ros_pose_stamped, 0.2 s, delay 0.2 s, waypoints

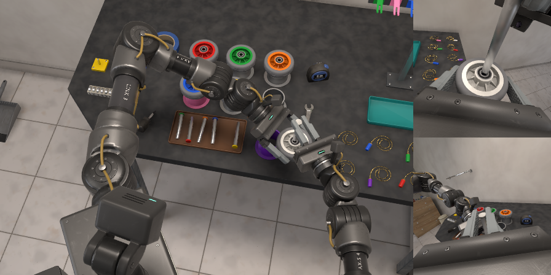R 559 277 1112, 0 100 0, 100 0 0, 17. L 562 277 988, 46 -78 -43, -86 -50 0, 99. Camera 137 -264 2235, 15 46 -87, 92 -38 -5
right_pose: {position: {x: 0.5595, y: 0.2765, z: 1.1123}, orientation: {x: -0.500, y: -0.501, z: -0.500, w: 0.499}}
right_gripper: {position: 0.0168}
left_pose: {position: {x: 0.5620, y: 0.2769, z: 0.9877}, orientation: {x: 0.733, y: -0.420, z: 0.464, w: 0.266}}
left_gripper: {position: 0.0988}

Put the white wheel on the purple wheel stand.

right_pose: {position: {x: 0.5605, y: 0.2750, z: 1.1019}, orientation: {x: -0.499, y: -0.501, z: -0.500, w: 0.499}}
right_gripper: {position: 0.0000}
left_pose: {position: {x: 0.5613, y: 0.2773, z: 0.9874}, orientation: {x: 0.732, y: -0.420, z: 0.465, w: 0.266}}
left_gripper: {position: 0.0893}
